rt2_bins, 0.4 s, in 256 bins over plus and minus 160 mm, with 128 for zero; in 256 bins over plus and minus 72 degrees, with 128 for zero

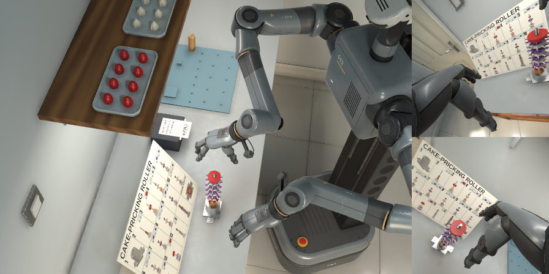R 565 52 1081, 1 3 -100, 89 -45 -1, 96, tips 16 -12 122, 29 105 124, 6 104 125, -13 40 67. L 530 301 1049, 1 0 -100, -100 0 -1, 96, tips 17 13 122, 29 -106 123, 6 -107 125, -18 -107 121. Base. Camera 841 835 2437, -16 -53 -83, -96 28 1

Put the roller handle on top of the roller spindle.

0 126 109 125 128 128 126 44 128 137 129 127 117 129 128 117 128 128 128 128 128 128 128 128 128 128 0 128 128 128 128 128 128 128 128 128 128 128 128 128 128 128
